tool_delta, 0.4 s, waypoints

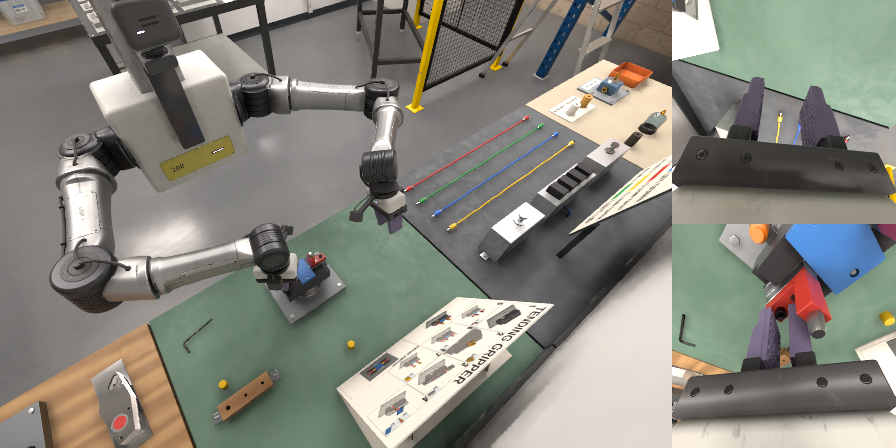R -142 737 351, 0 100 0, 100 0 0, 13. L 138 672 489, 23 95 -24, -50 32 81, 38. Base. Camera 868, 0 81 59, 100 0 0

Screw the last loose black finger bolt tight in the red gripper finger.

R501506500500500433487 L500500500 B500500500
